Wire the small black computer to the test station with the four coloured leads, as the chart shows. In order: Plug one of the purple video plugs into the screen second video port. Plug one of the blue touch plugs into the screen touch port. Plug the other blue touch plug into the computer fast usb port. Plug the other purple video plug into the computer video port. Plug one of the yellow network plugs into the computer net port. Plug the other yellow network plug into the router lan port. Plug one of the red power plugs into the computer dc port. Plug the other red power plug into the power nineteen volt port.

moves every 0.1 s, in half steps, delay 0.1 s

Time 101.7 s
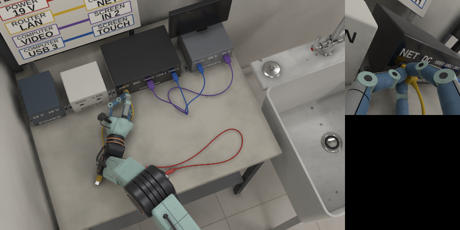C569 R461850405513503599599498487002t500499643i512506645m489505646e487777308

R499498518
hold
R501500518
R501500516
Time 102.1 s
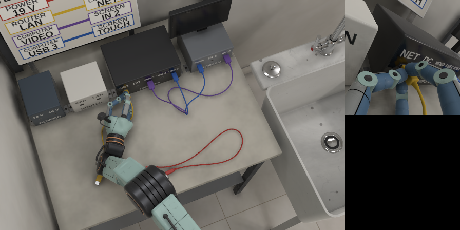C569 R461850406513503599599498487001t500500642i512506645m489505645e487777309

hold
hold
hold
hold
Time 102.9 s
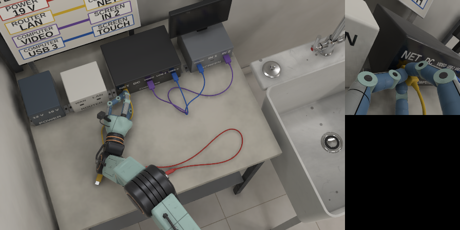C569 R461851406513503599599499487001t500500642i512506645m489505645e487777309

R501502516
hold
hold
R499498508494500498500t500505497i483491490m518491489
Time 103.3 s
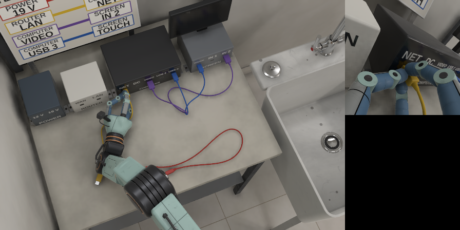C569 R460851407513503599599498487001t500500642i512505645m489505645e487778309

R494496502490500497500t500495501i491496495m509496495
R494496502492500497500t500485504i501502500m499503500
Rt500481505i505504501m495505501
R496500502t500484504i506504502m495505501
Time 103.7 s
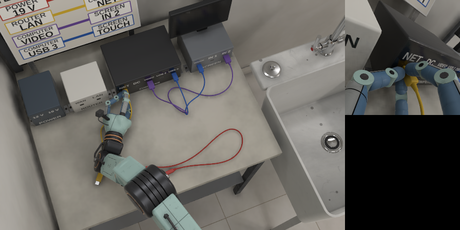C569 R460850407514508599599496486009t500491644i512507645m486506646e487775308

R498500500i505504502m496504501
R497498492496498498500t500489503i502502500m498502500
R497496484490498497500t500489504
R496494474485500493500t500491504i499499500
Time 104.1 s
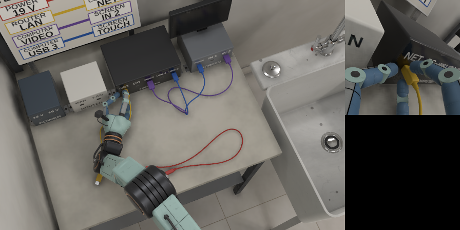C569 R459850405513510599599495487023t500482645i517510647m483510647e488774307

R497492466481500491500t500494502i502500500m498501500
R498482472477500492500t500500499
R499470482473502490500t500502499
R501450482471502488500t500503499
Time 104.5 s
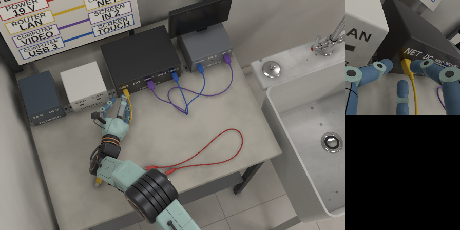C569 R459847399514524596598487489029t500476647i518510646m481511647e489766303

R504432474471500488500
R515432457479500494500
R510450449488496499500m501499500
R460480477487480509500
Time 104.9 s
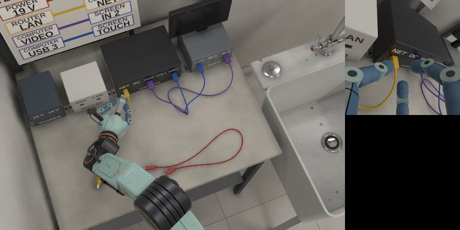C569 R460835392516539591597479492028t500478647i519510646m481511647e496751295

R400508510481460519500
R367518516476446524500
R360518505474440522500
R368512484471436518500
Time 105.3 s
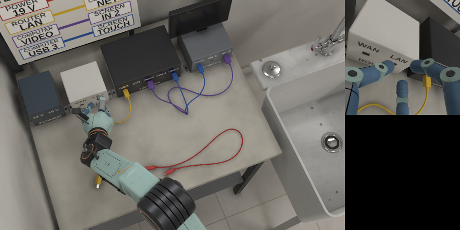C569 R438836392483552584597493524027t500478647i519510646m482510647e498748293

R377508467469432516500
R396508446463428509500
R416510422458422499500
R445504406453418492500
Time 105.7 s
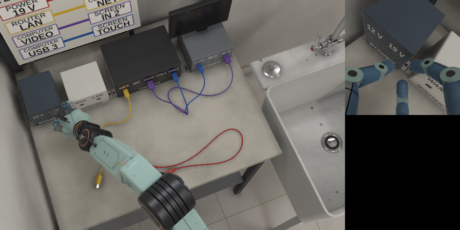C569 R412839381443566550573512567027t500478647i519510646m482510647e498750297

R490504398451420484500
R539504401452428474500
R575500410453436465500
R597490428457446459500
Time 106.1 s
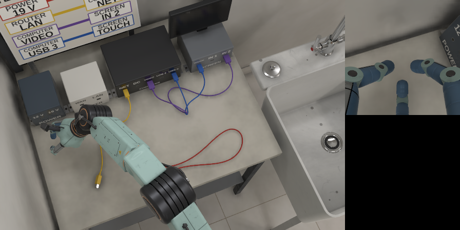C569 R413840358443582491531532589027t500478647i519510646m482510647e499754301

R608482444461454457500
R611476458465462457500
R608468468467470458500
R581478482462478471500
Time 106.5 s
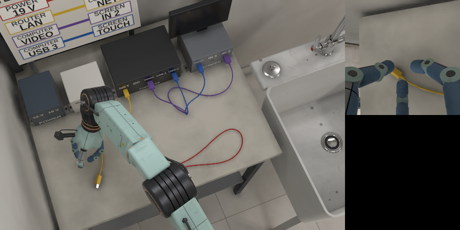C569 R436835345477586455515549586027t500478647i519510646m482510647e500758305

R538498495453490490500
R510530505452496502500
R502562506456498505500
R502576504468500504500
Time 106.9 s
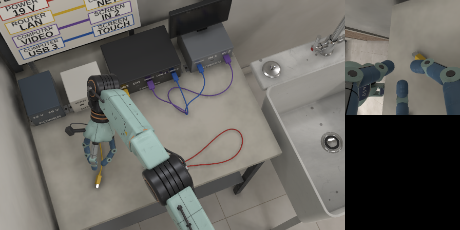C569 R444836343486568429512573567027t500478647i519510646m482510647e498772314

R502572502484502501500
R502548500
R500522500
hold
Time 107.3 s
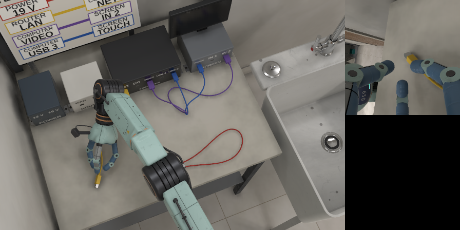C569 R444848343484560422511580559027t500478647i519510646m482510647e497787320

R500502500
hold
hold
hold
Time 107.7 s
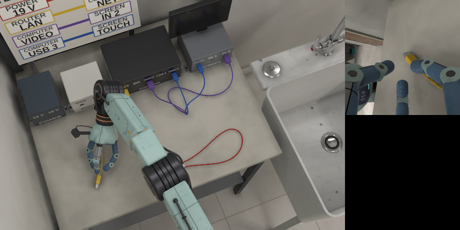C569 R444848343484560422511580559027t500478647i519510646m482510647e497788320

hold
hold
R500502498
R495512490
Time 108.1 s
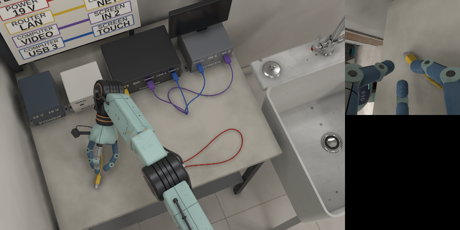C569 R444848343484560422511580559027t500478647i519510646m482510647e497788320

R491524481500498498500
R490534477
R492538479
R495534486
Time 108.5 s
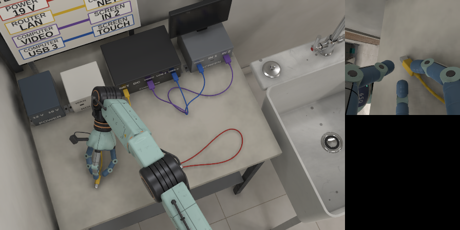C569 R442855338486560421511580559027t500478647i519510646m482510647e495787319

R497526492
R500516496
hold
Ri500502501
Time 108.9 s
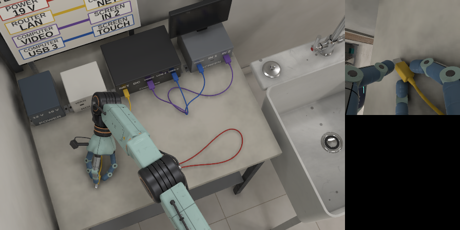C569 R442859337485560422511580559026t500478647i519509646m482509646e495788319

Ri499502501m499502501
Rt500506500i495500501m504499501
R498498500i495499500m504499500
R498498498t500506500i495499500m505498500
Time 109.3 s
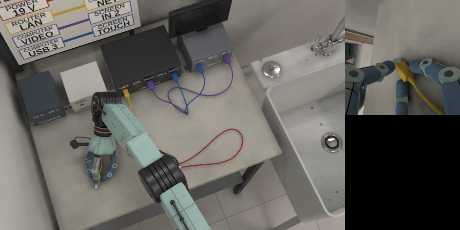C569 R442859337485560422511580559022t500481647i517509647m483509647e495788319

Rt500506500i495497500m506497500
R500502500t500505500i495497500
R500502502t500506500i499500500m501500500
Rt500506500m500501499
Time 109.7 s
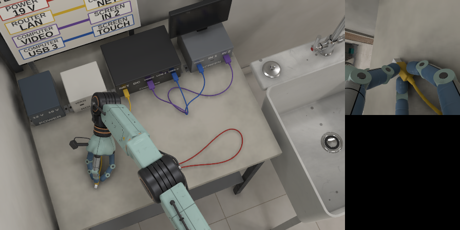C569 R441859337485560422511580559012t500488647i514507648m487506648e495788319

Rt500506500
Rt500503497i491495496m508496496
Rt500506495i486492493m514492493
R500500500t500504496i489494495m512494495
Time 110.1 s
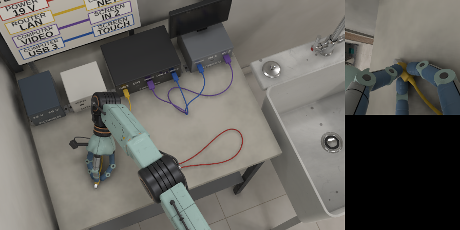C569 R441859337485560422511580559009t500492647i513507647m487507647e495788319

R500494500i489495495m512496495
R500488500t500505497i488496494m513496494
R500482500t500506497i487495493m514495493
R500478500i485495493m515495493
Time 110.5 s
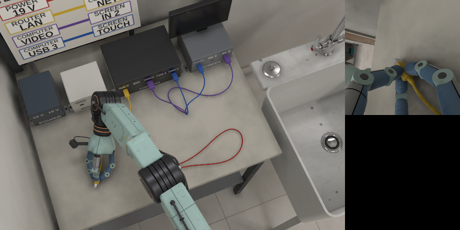C569 R441857337485560422511580559007t500492645i512505647m488505647e495788319

R500472500t500507497i484494492m516494492
R500468500i483494491m517494491
R500480500
R500494500
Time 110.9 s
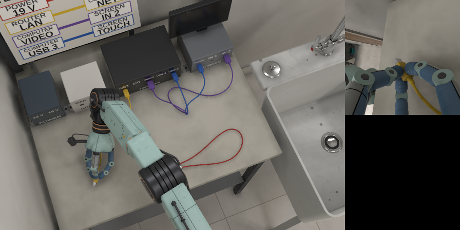C569 R441851337485561422511580559006t500493645i512505647m488505647e495784318

R500500500498498500500
Rm517495491
R500500500500500500500
hold
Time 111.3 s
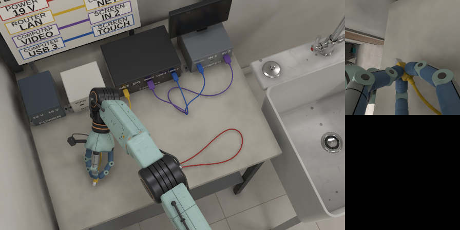C569 R441851337486560421511580559006t500493645i512505647m489505647e495785318

hold
R500488504506514502500
R502476506514528501500i482495491m517495491
R507470508520532500500
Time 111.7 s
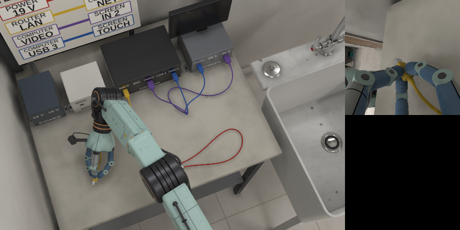C569 R441849338480562424515578561006t500493645i512505647m489505647e496781317

R505474510522534502500
R503478512524536502500
R505478514526536502500t500505497
R505478516528538502500
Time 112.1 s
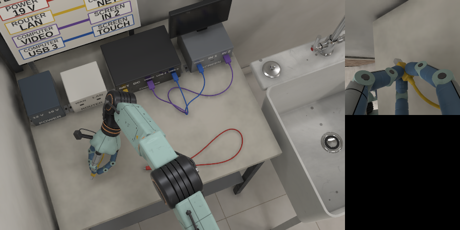C569 R442844341460574447533566567006t500494645i512506647m489505647e506757308

R503480518530540502500m517496491
R501482518532540502500
R504484520534540501500
R504486522536542501500t500504498i482495490m518496491
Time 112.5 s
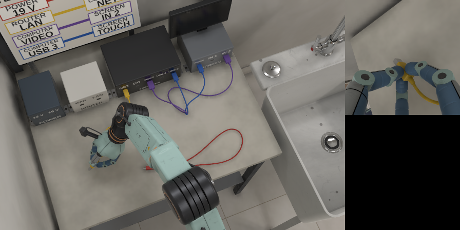C569 R442840346448582475550553568006t500494645i512506647m489505647e511745299

R504488524538542501500
R502492528538542499500
R500498530538542499500
R500500530538542499500
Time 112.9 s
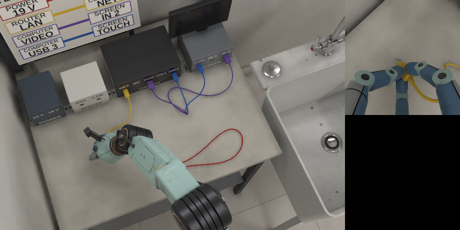C569 R443838353446583515571535561006t500494645i512506647m489505647e516734287

R500504530538540499500
R500506532540538497500
R501510534540536497500
R499512534540534497500t500503498i481495490
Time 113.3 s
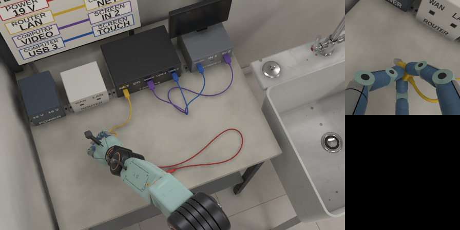C569 R444839360458574552587519545006t500494645i512506647m489505647e514732282

R497514534538534497500
R496518532538534495500m518496490
R496518532538532493500t500503499
R496518532538528495500i481496490
